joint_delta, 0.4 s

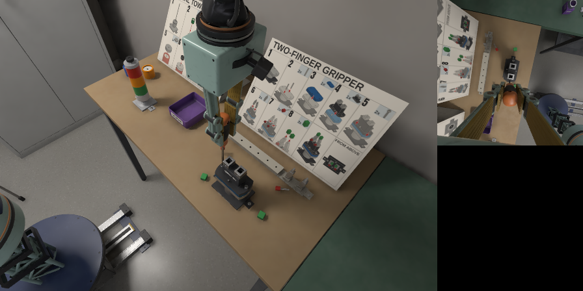R joints 35 37 96 -1 48 53, 687 -457 245, -1 0 -100, -100 -5 1, 31. Torso joints 152. Base. Camera 428 -722 687, 40 44 -80, 73 -69 -1

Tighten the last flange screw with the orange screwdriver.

R497499501496496117469 B500500500
